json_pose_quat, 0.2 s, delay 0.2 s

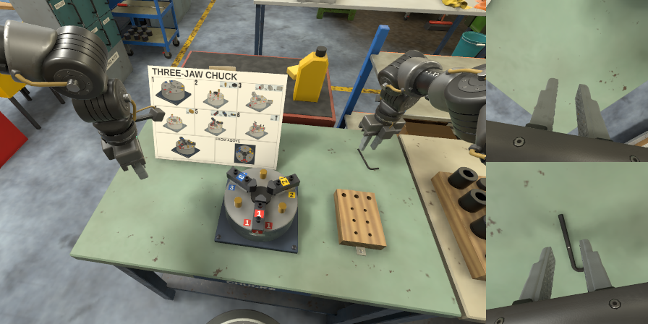R 661 -424 55, 0 0 -100, 10 -99 0, 30. L 479 250 172, 0 0 -100, -90 -44 0, 22. Base. Camera 126 -1 648, 62 0 -78, -1 -100 0
{"right": {"position": [0.661, -0.424, 0.055], "rotation": [0.001, -0.999, -0.051, -0.001], "gripper": 0.030}, "left": {"position": [0.479, 0.250, 0.172], "rotation": [0.000, -0.849, 0.528, 0.001], "gripper": 0.022}, "base": [0.000, 0.000, 0.000]}

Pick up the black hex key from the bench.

{"right": {"position": [0.661, -0.425, 0.034]}}
